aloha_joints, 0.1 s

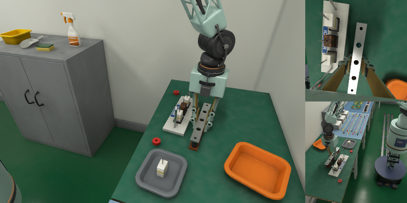R joints 54 52 95 0 32 -48, 521 -673 25, 0 0 -100, -11 -99 0, 31. Torso joints 148. Base. Camera -114 -667 543, 79 25 -56, 30 -95 0
[0.941, 0.916, 1.660, -0.001, 0.563, -0.832, 0.18, 0.148, 0.000, 0.000, 0.000]

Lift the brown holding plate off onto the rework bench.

[0.941, 0.916, 1.660, -0.001, 0.564, -0.831, 0.26, 0.148, 0.000, 0.000, 0.000]
